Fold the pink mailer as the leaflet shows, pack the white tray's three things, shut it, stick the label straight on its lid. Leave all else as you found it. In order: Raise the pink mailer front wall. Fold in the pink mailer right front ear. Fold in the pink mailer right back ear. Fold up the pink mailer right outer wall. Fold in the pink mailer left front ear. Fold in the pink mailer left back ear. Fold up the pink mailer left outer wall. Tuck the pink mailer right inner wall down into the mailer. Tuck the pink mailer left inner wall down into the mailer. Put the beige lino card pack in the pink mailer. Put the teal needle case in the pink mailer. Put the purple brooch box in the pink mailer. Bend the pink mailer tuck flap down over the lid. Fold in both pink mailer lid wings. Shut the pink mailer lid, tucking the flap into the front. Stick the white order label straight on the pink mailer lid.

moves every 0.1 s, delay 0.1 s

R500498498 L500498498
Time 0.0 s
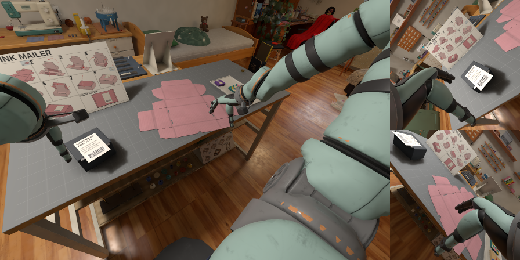C545 R533594361500600500431500573081t513490603i518589604m503590605e579495306 L427580311500600500569500427080t513510603i518411604m503410605e397557238 E457541

E510503
E535511
E568522
E599532
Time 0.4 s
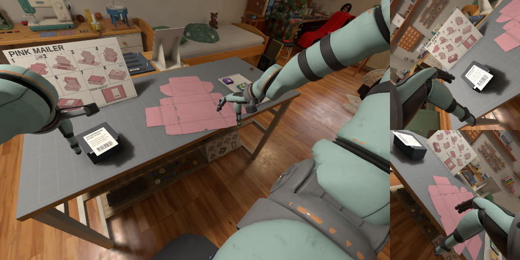C547 R544593358500600500438500578081t513490603i518589604m503590605e585494300 L434579317500600500562500422080t513510603i518411604m503410605e398557247 E461543

E617538
E618538
E602533
E570522
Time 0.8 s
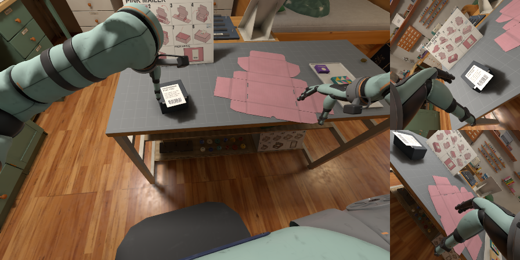C557 R600590325500600500482500598081t513490603i518589604m503590605e608491255 L483576342500600500518500402080t513510603i518411604m503410605e419554296 E490552

hold
hold
L499499499
hold
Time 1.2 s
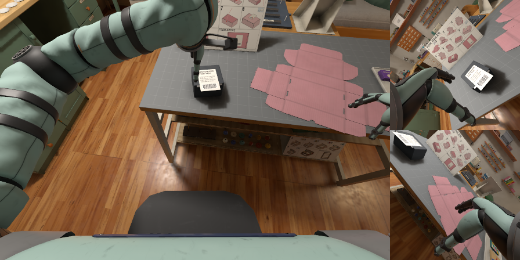C561 R615589307500600500500500600081t513490603i518589604m503590605e610490236 L503575344500600500500500400080t513510603i518411604m503410605e432553311 E500555

hold
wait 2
R499495499 L499495498e498489500
R499489498e501492500 L499488498e495469498
R499481498501500500500e502485499 L499480498e494455495
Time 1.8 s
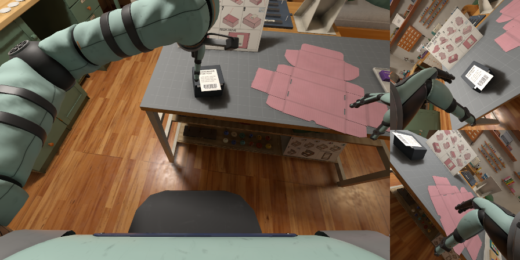C561 R615589307500600500500500600081t513490603i518589604m503590605e610490236 L503575344500600500500500400080t513510603i518411604m503410605e431551311 E500555

R499474498e498478500 L499474497501500500500e496451493
R499473497e495475503 L499473497e498455493
R499475499e498477503 L498475499e499462493
R499478500e502480502 L498479500e499468494
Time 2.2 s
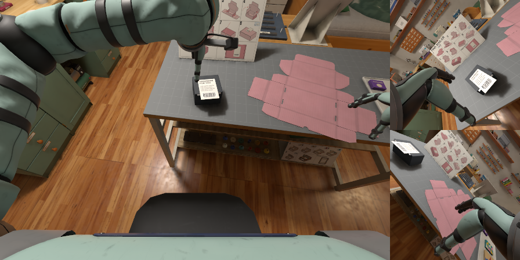C559 R615588312500600501500499600081t513490603i518589604m503590605e608489241 L503574349499600501500501400080t513510603i518411604m503410605e429537313 E500555

R499480500e502481502 L499480501e500470494
R500480500e501481502 L499480500e500470494
R500482499e503483502 L499483499e500471495
R499487499e510489500 L499488499499500499500e501476496
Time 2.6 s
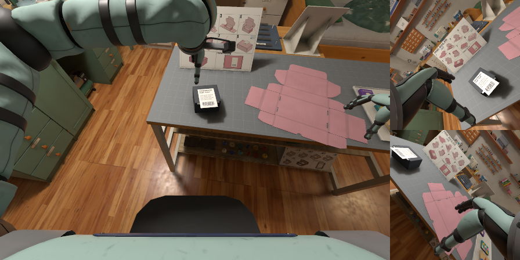C557 R615589315500600500500500600081t513490603i518589604m503590605e608491244 L503575352499600501500501400080t513510603i518411604m503410605e429535314 E500555

Re509497500 L499495499e501486498
R499499499 L499499499500500500500
hold
L499498500
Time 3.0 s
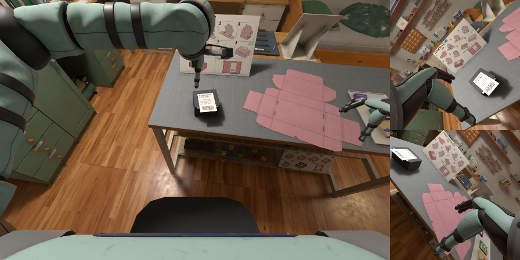C557 R615592317500600500500500600081t513490603i518589604m503590605e611493245 L503578354500600500500500400080t513510603i518411604m503410605e429532314 E500555

hold
B501499499
B504495495
B510487489
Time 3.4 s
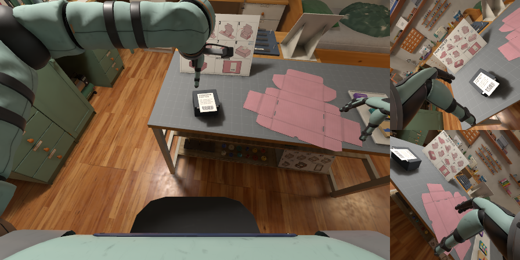C557 R615591317500600501500499600081t513490603i518589604m503590605e612493245 L504578354500600500500500400080t513510603i518411604m503410605e430532314 E500555

R501500500499500500500 B516479482
B522471476
B527464470
B531458465
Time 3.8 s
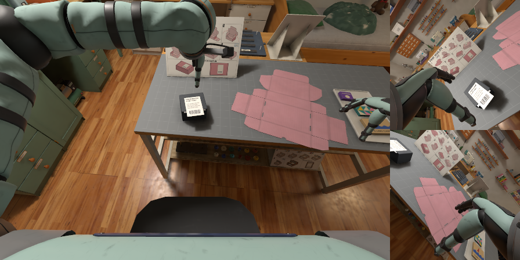C557 R616591317500600500500500600081t513490603i518589604m503590605e612492247 L504578354500600500500500400080t513510603i518411604m503410605e431533315 E500555

B534454461
B536450458
B538448456
B539447455
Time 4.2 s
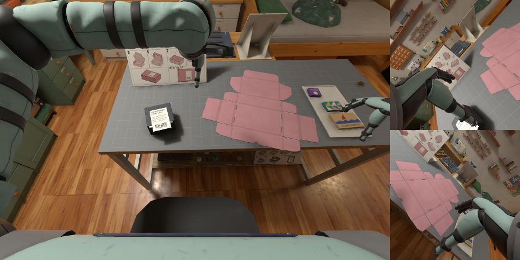C557 R615591316500600500500500600081t513490603i518589604m503590605e608492245 L504578353500600500500500400080t513510603i518411604m503410605e426532310 E500555

B538447455
B537449457
B535452459
R498497497 B532456463
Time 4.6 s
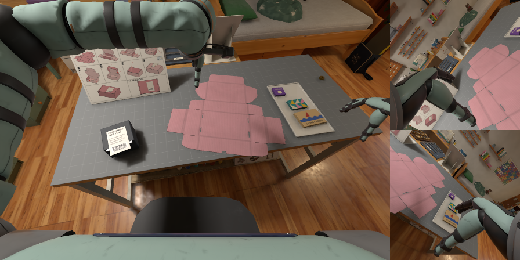C557 R615592316500600499500501600081t513490603i518589604m503590605e610492244 L503578353499600500500500400080t513510603i518411604m503410605e429532313 E500555

B528462468
B523469473
B518476479
B513484486
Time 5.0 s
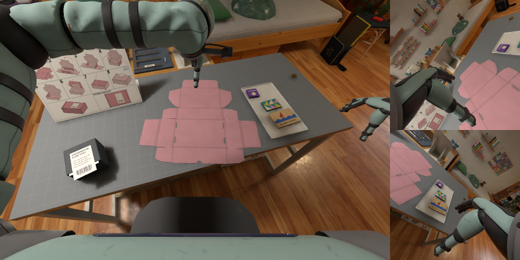C557 R614592316500600500500500600081t513490603i518589604m503590605e607492244 L503578353499600500500500400080t513510603i518411604m503410605e426532311 E500555

B506492493
hold
hold
hold
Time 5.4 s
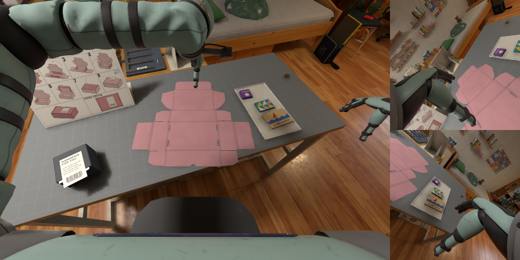C557 R614591316500600500500500600081t513490603i518589604m503590605e610492244 L503578353500600500500500400080t513510603i518411604m503410605e428532313 E500555

hold
hold
hold
hold
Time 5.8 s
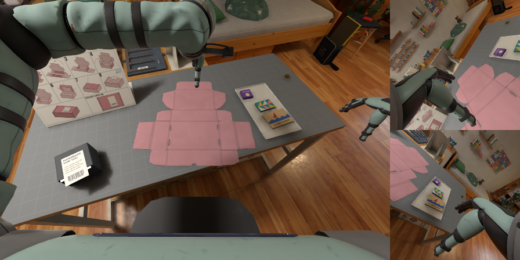C557 R615592316500600500500500600081t513490603i518589604m503590605e610492246 L504578354500600500500500400080t513510603i518411604m503410605e430532314 E500555

hold
hold
R498498498 Lm500501500
Li498500500m500516499
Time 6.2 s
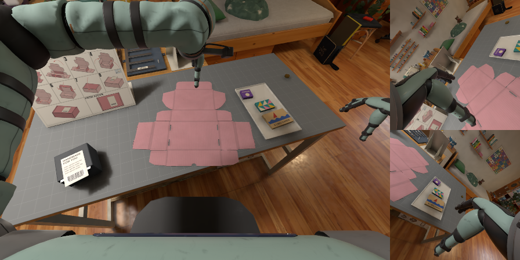C557 R615591316500600500500500600081t513490603i518589604m503590605e611492246 L503578353500600500500500400080t513510603i518411604m503411605e430532314 E500555

Li497500500m500537488
Li496500500m501546468
Li497500500m502534464
Lm501515474
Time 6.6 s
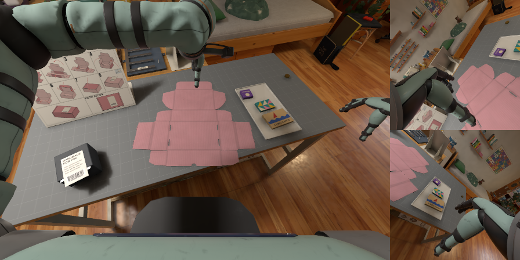C557 R615592316500600500500500600081t513490603i518589604m503590605e610492246 L503578353500600500500500400064t513510603i514411604m504455584e430532314 E500555

hold
Lm500502494
Lm500500496
Rm500499500
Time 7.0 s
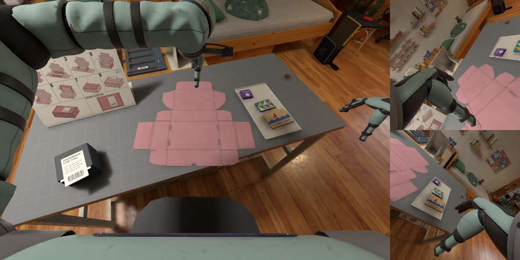C557 R615591316500600500500500600081t513490603i518589604m503590605e611492246 L503578353500600500500500400060t513511603i513411604m505464564e430532314 E500555

Ri498500500m500484499
Ri496500500m500463488
Ri496500500m501453468
Ri497500500m502466463
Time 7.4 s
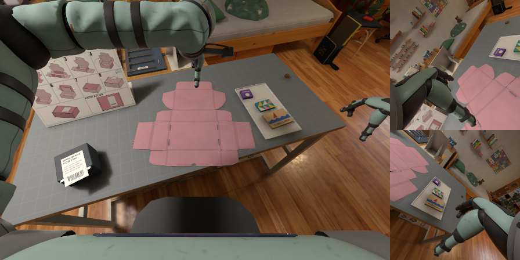C557 R615592316500600500500500600073t513490603i515589604m503561599e610492246 L503578353500600500500500400061t513511603i513411604m505463563e430532314 E500555

hold
hold
Rm500499494
hold
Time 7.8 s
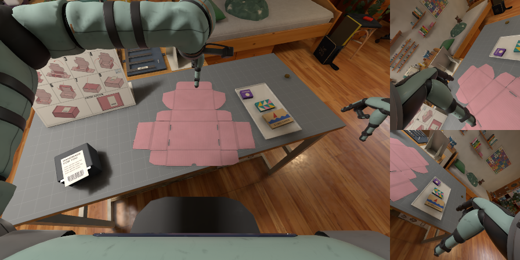C557 R615591316500600500500500600061t513489603i513589604m505537565e611492246 L503578353500600500500500400061t513511603i513411604m505463563e430532314 E500555

R499499498
R499502497500501501500
R500507496499502502500
R500513494498503503500
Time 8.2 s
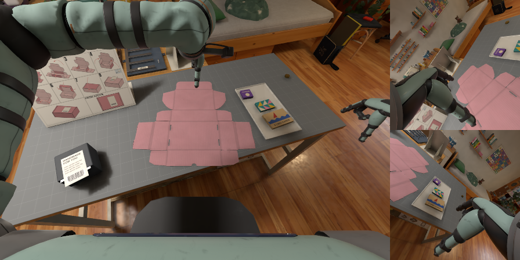C557 R615593316498600499502501600061t513489603i513589604m505536563e613494245 L503578353500600500500500400061t513511603i513411604m505463563e430532314 E500555

R498519492498503504500
R496526491498504505500
R493532490497505507500e529535494
R488536489497505508500e527539497
